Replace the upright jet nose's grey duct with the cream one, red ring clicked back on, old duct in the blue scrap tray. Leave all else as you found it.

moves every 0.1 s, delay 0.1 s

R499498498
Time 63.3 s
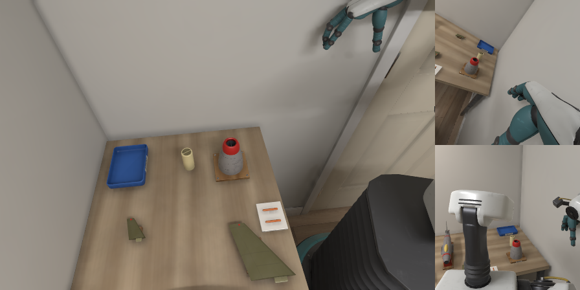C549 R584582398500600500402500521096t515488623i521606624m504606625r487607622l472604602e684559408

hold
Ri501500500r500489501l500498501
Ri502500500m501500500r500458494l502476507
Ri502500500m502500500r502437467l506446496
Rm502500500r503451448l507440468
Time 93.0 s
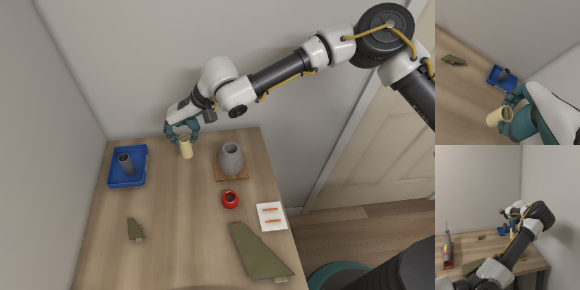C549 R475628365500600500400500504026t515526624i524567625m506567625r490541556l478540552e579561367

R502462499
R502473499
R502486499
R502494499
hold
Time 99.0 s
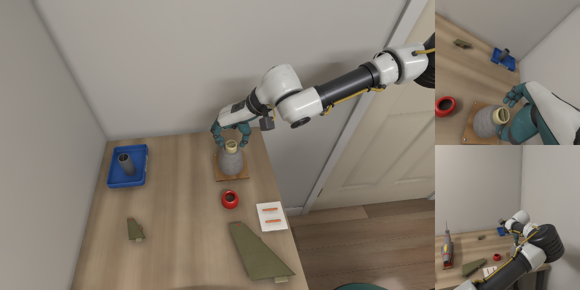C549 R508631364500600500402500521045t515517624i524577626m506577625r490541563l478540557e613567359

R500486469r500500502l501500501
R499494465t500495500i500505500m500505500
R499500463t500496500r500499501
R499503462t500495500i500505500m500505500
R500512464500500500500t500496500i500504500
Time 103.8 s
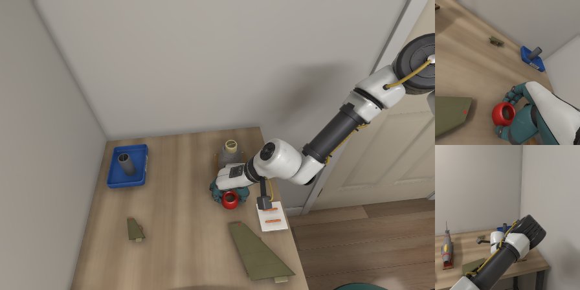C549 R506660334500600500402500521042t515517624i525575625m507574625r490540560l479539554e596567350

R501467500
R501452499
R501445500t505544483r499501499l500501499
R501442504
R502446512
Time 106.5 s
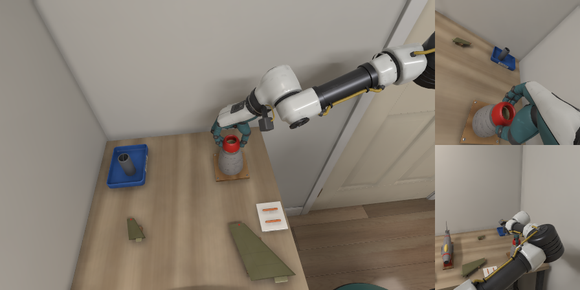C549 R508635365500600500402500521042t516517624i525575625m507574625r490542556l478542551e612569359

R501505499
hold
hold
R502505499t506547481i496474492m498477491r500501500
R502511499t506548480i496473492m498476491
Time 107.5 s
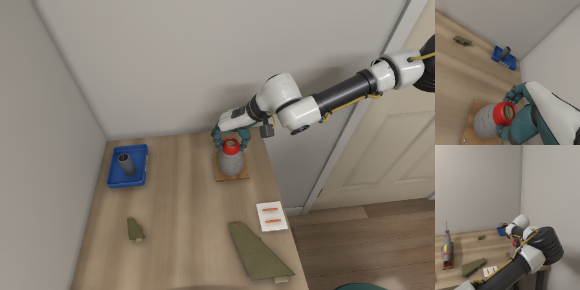C549 R508638365498600501402498521042t515518624i524575625m505574624r490543556l478542551e611571360

R502501499
R502499499
hold
hold
R502499499t504546482i497476494m500479493
R502498499t503539487i497480496m500482495r500501499
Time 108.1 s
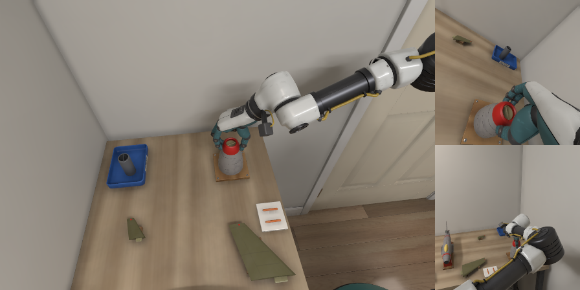C549 R508638365499600500402499521042t515517624i525575625m505574624r490543556l478542551e612571360

Rt502531491i498484497m500486496l500500499
R502498499t501523495i498488498m500490498r499501498
R502497499t501516498i499491499m501493499r499500499
R502496499t501513498i499493499m501494499
R502495499t500511498i499494499m500495499r500500501
R503495499t500510498i499495499m500496499r500500501l501500501
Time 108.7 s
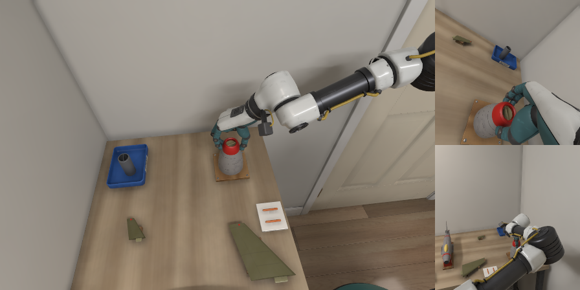C549 R508637365500600500402500521044t516516625i524575625m506574625r489544555l478542550e612570360

R503495499t500509499
Rt500508499i499496499m500497499r500499501l501499501
R502495499t500507499r500499502l501499502
Rr500499502
Rt500506499r500499502l500500502
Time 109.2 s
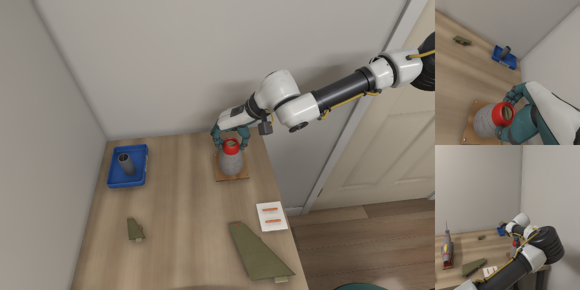C549 R508637365500600500402500521045t515516624i524576625m506575625r490543557l478541551e612570360

Rt500505500i500497500m500497500
Rt500502500i500499500m500499500r500500499l500500499
Rt500499500i500501500m500501500
Rt500497500i500503500m500503500
Rt500495500i500505500m500505500
Rt500493500i500508500m500509500r500500503l500500502
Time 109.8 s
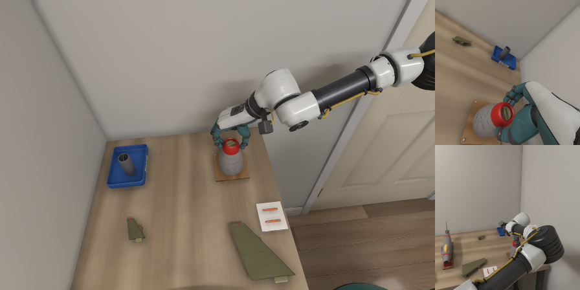C549 R508636365500600500402500521048t515514625i524578625m506577626r490542557l478541552e612570360

Rt500495500i500506500r500499504l501498505
Rt500498500
R502497499t500499500i499502500m500502500r500500502l500500503
R502486498r500500502l500500503
R502473497t500498500i500502500m500502500r500500502l500500502
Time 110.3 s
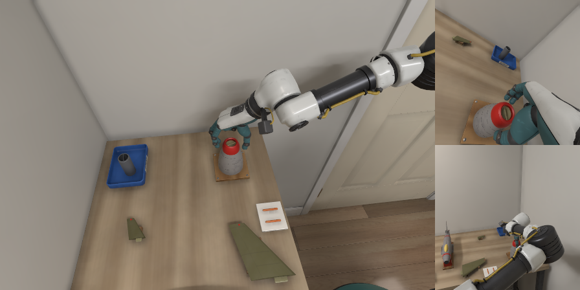C549 R508636365500600500402500521063t515508625i524586625m506586626r490541562l478540557e612569360

R503461491r500500502
R504456483t500498500i500502500m500502500r500500502l501500501
R504459475t500498500
R505465471m500502500
R505474474i500501500r500499501
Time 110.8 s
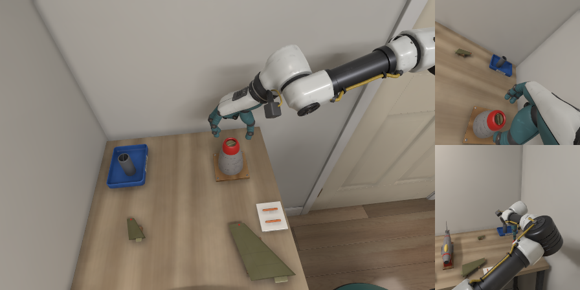C549 R509619359500600500402500521068t515506625i524588625m506588626r490541565l479539559e614559355

R504481481
R502489490r500499501
R501495496
hold
hold
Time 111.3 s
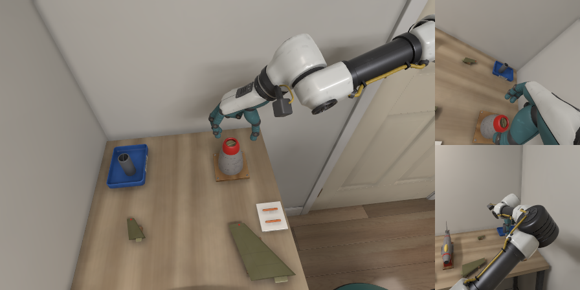C549 R510611351500600500402500521069t515505625i524589625m506589626r490540566l479539559e615551351

R502498499
hold
hold
hold
hold
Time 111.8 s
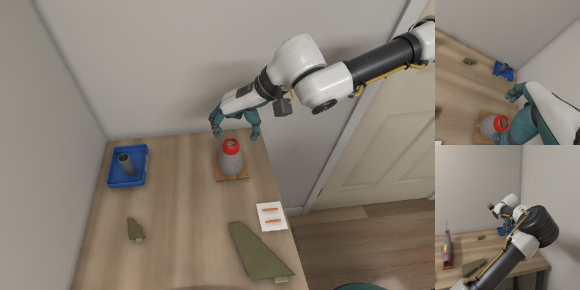C549 R510611351500600500402500521069t515505625i524589625m506589626r490540566l479539559e615552351

hold
hold
hold
hold
hold
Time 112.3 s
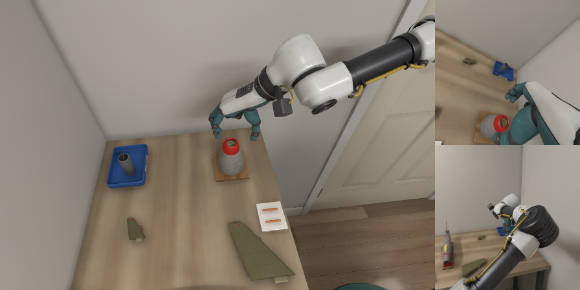C549 R510611351500600500402500521069t515505625i524589625m506589626r490540566l479539559e615552351

done
